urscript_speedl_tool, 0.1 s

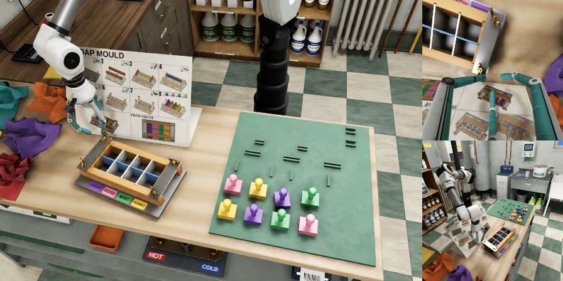R -430 831 770, 0 100 0, -80 0 60, 42, tips 0 -25 199, 25 14 200, -25 14 200. Base. Camera 914, -5 76 64, 100 6 0

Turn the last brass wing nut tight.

speedl(in_tool([0.055, -0.081, -0.011, 0.00, 0.00, 0.00]), a=5)
rq_move(192)
set_thumb([0.000, 0.000, 0.000])
set_index([0.000, 0.000, 0.000])
set_middle([0.000, 0.000, 0.000])
set_base([-0.001, 0.003, 0.00])
